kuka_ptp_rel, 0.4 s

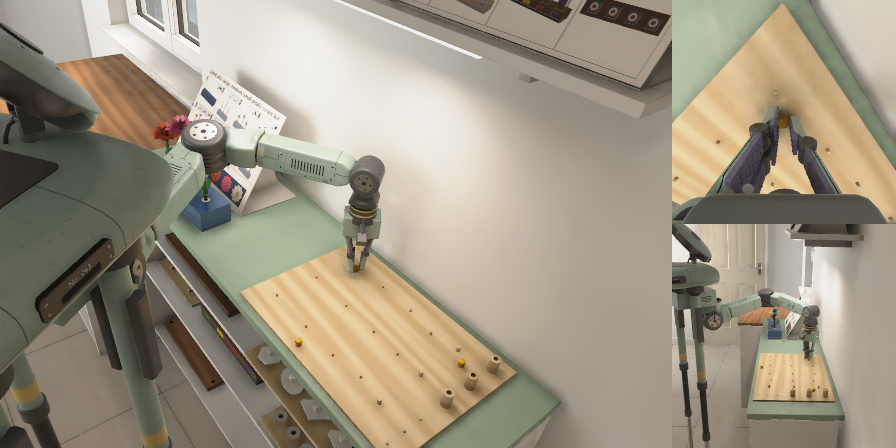R joints -2 104 93 91 76 87 78, 623 -381 37, 0 0 -100, 24 -97 0, 13. Torso joints 612. Base. Camera -362 -563 878, 78 19 -59, 29 -95 7

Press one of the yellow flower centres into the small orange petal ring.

PTP_REL {A1 -0.26, A2 1.46, A3 -1.49, A4 -0.64, A5 -1.48, A6 1.61, A7 0.58}
GRIP(7.9)
